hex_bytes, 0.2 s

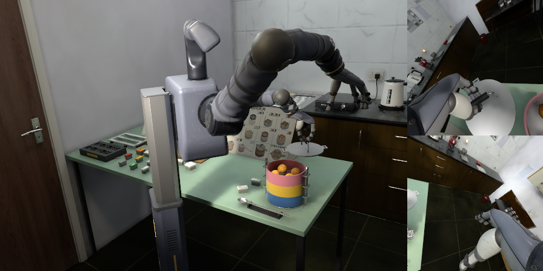R 434 300 1040, 0 100 0, 97 0 26, 96, tips 15 -12 123, 21 106 124, 4 106 125, -13 107 122, -28 104 102. L 419 538 1395, 1 100 1, -100 1 -2, 11, tips 15 -33 124, 23 -59 125, 6 -59 125, -10 -42 56, -22 -42 51. Base. Camera 764, -2 33 94, 100 7 0

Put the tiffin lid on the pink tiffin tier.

80080080080080080000080080080080080080080080080080080080080080080095693877C7F880A9ECFFF800800800800800800800800800800800800800800800800800800
